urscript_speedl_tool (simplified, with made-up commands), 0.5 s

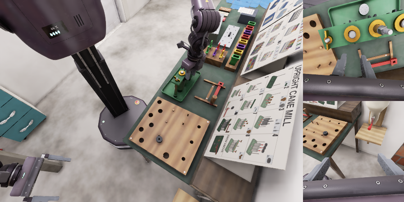R -371 553 26, 82 57 -4, -5 0 -100, 110. L 150 599 500, -1 100 0, 80 1 60, 31. Base. Camera 766, -8 86 51, 100 9 0

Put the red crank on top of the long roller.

right: speedl(in_tool([0.000, 0.000, 0.000, 0.00, 0.00, 0.00]), a=5)
right: rq_move(0)
left: speedl(in_tool([-0.039, 0.060, 0.041, -0.01, 0.00, -0.70]), a=5)
left: rq_move(183)
set_base([0.000, 0.000, 0.000])
